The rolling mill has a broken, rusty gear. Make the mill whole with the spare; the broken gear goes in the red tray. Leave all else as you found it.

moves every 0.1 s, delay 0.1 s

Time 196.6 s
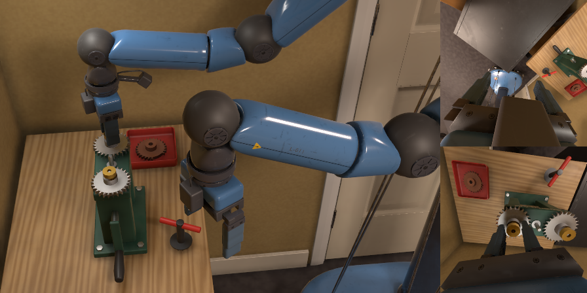C544 R442728496500600500566500425035e522671506 L498690399500600500442500582094e573656413

R501499500500443500500
R500500500500442500500
R500500500500442500500
R500500500500443500500
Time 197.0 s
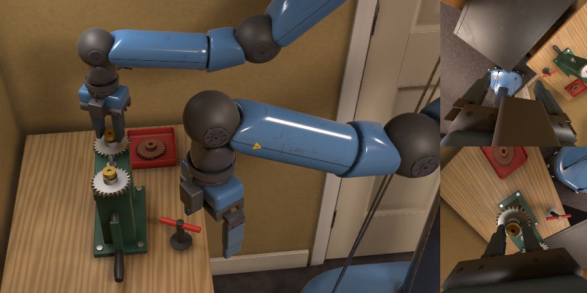C544 R442728496500600500600500503035e522671506 L498690399500600500442500582094e573656413

R501500500500443500500
R500499500500442500500
R500499500500445500500
R500500500500451501500
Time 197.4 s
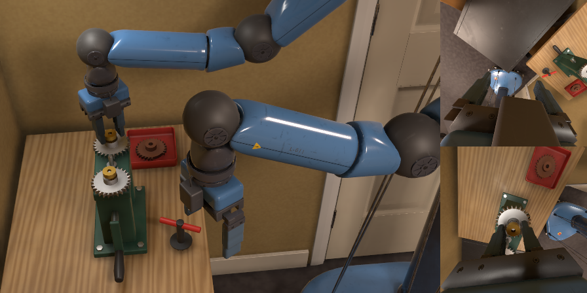C544 R442728496501600500571500571035e521671506 L498690399500600500442500582094e573656413

R501500500500466500465
R501500501500485500500
R500499500499496500500
hold
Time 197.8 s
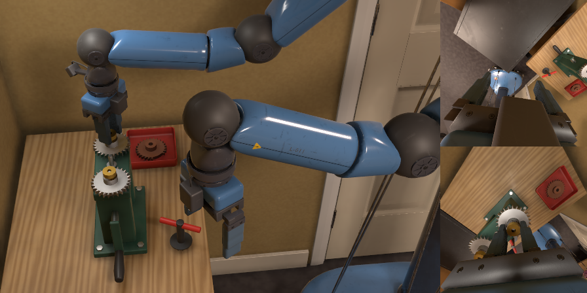C544 R442728496500600500545500589025e522671506 L498690399500600500442500582094e573656413

hold
hold
R500499500500510500500
R500499500500528500500
R500499500500543500500
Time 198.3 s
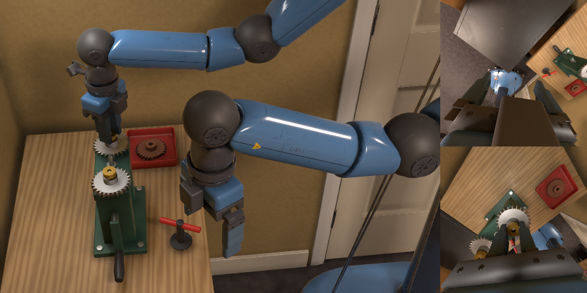C544 R442728496500600500556500583025e522671506 L498690399500600500442500582094e573656413

R500499500500552500500
R501500501500556500500
R501500501500557500500
R501500501500557500500
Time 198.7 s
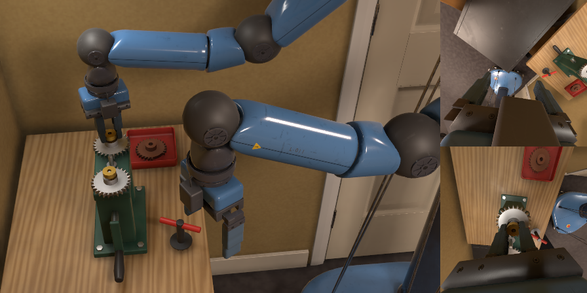C544 R442728496500600500598500519025e522671506 L498690399500600500442500582094e573656413

R501500501500558499500
R501500501500558499500
R502500501500558500500
R502500500500558499500
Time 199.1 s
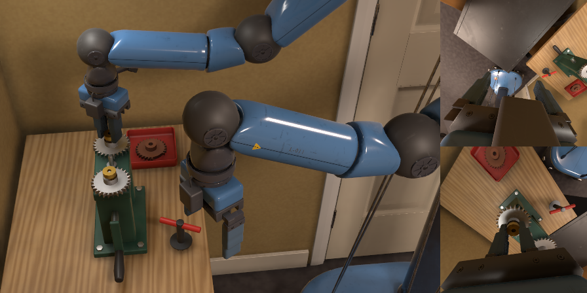C544 R442728496500600500577500436025e522671506 L498690399500600500442500582094e573656413

R502500500500558499500
R502500500500558499500
R502500500500557499500
R502500500500557499500
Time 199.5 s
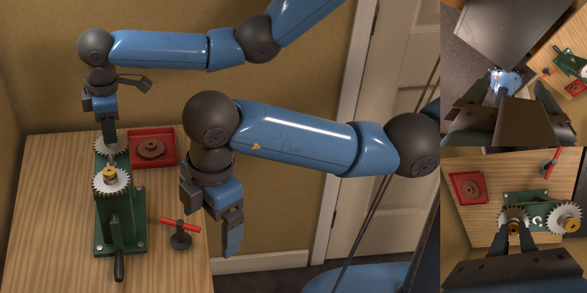C544 R442728496500600500500500400025e522671506 L498690400500600500442500582094e573656413

R502500500500558499500
R502500500500558499500
R502500499499558499500
R502500499499558499500
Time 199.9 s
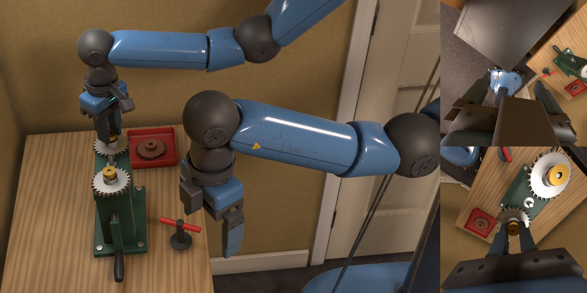C544 R442728497500600500416500445025e522671506 L498690400500600500442500582094e573656413

R502500499500557499500
R502500499500557500500
R502500499499558500500
R501500499499558500500
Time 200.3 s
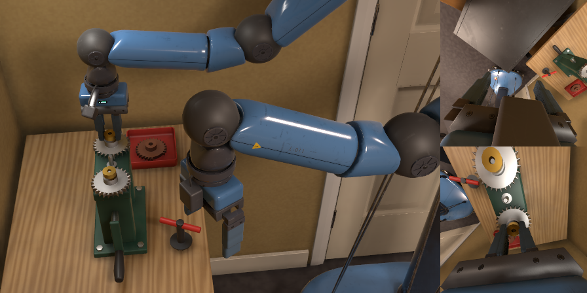C544 R442728497500600500402500519025e522671506 L498690400500600500442500582094e573656413

R501500499500558500500
R501500499500554500500
R501500499499548500500
R500500499500535500500
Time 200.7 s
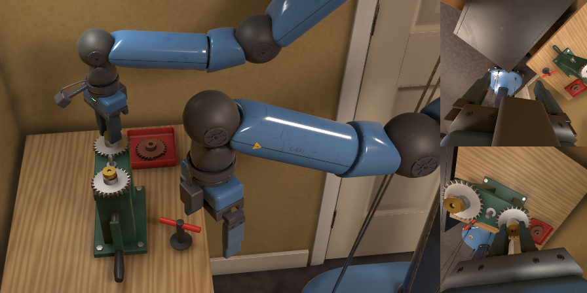C544 R442728497500600500448500586025e522671506 L498690400500600500442500582094e573656413

R500500499500516500500
hold
hold
R500500499500500500510
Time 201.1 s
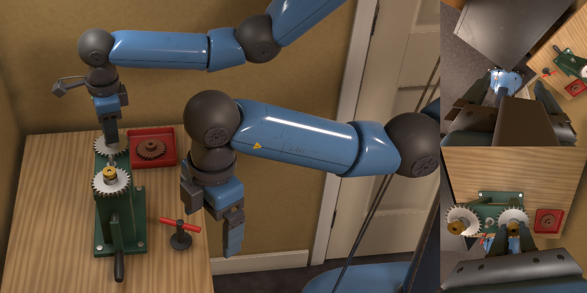C544 R442728496500600500469500595025e522671506 L498690400500600500442500582094e573656413

hold
hold
hold
hold
hold
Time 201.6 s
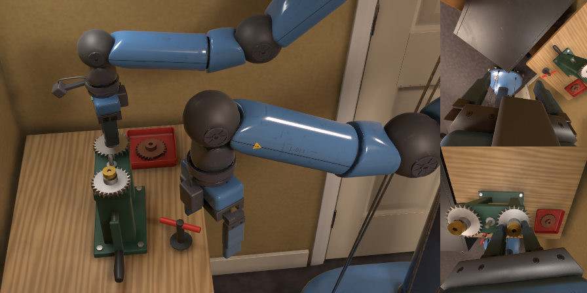C544 R442729496500600500469500595035e522671506 L498690399500600500442500582094e573656413

R500499501500497500500
R501499501499482500500
R501499501499465500500
R500499500500452500500
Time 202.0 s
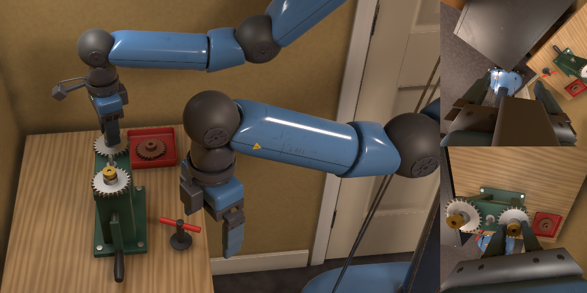C544 R443728496500600499444501583035e522671506 L498690399500600500442500582094e573656413

R500499500500445500500
R500500500500443500500
R500500500500443500500
R500499500500442501500
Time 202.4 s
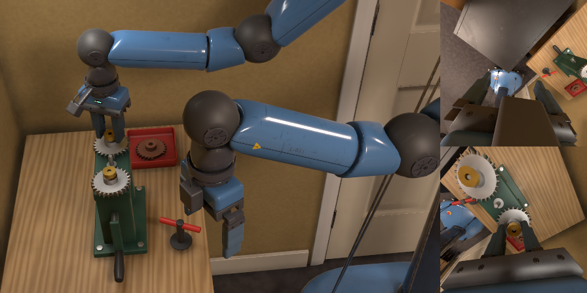C544 R442728496501600500401501513035e521671506 L498690399500600500442500582094e573656413

R501499500500442501500
R501500500500442500500
R500499500500442500500
R500499500500443500500
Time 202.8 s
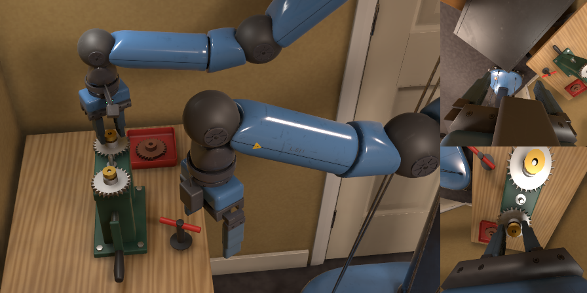C544 R442728496500600500427500431035e522671506 L498690400500600500442500582094e573656413

R500500500500443500500
R500500500500442500500
R500499501500442500500
R501499501500442500500
